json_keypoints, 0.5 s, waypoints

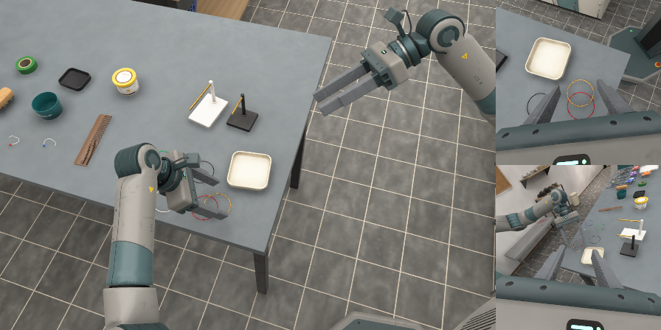R 594 -117 246, 25 86 -45, 76 -46 -45, 60. L 632 152 40, -17 -47 -86, -94 35 -1, 83. Camera 212 300 916, 44 -26 -86, -56 -82 -5
{"right": {"points": [564.1, -219.7, 299.3, 563.2, -98.3, 263.7, 624.3, -134.8, 227.5]}, "left": {"points": [652.3, 208.8, 143.4, 583.5, 169.9, 39.5, 679.8, 134.0, 40.0]}}

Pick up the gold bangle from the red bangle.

{"right": {"points": [563.8, -219.4, 299.5, 562.9, -98.1, 263.8, 624.0, -134.6, 227.6]}, "left": {"points": [652.8, 208.2, 117.5, 583.1, 171.2, 13.5, 678.8, 133.9, 13.4]}}
